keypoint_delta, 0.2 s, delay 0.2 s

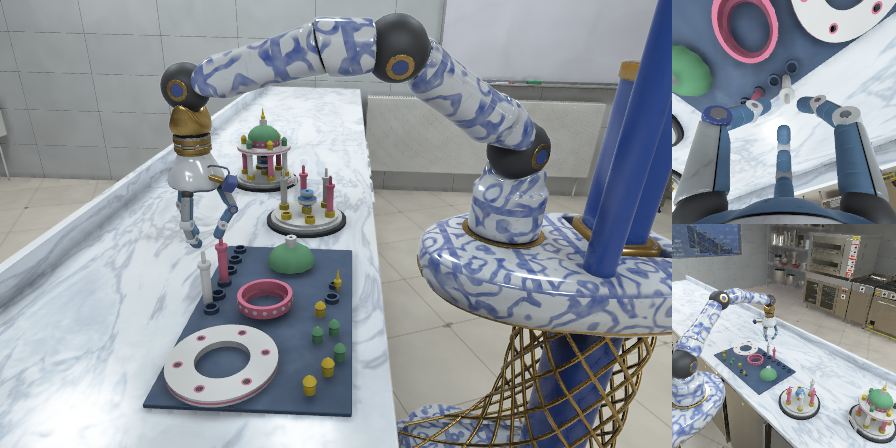R -228 355 729, 1 100 0, -93 1 -36, 35, tips 0 -25 146, 22 13 147, -22 13 147. Base. Camera 509, 1 41 91, 100 -2 0

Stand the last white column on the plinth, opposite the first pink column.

R499512496499500499499499499t500500500i500500500m500500500
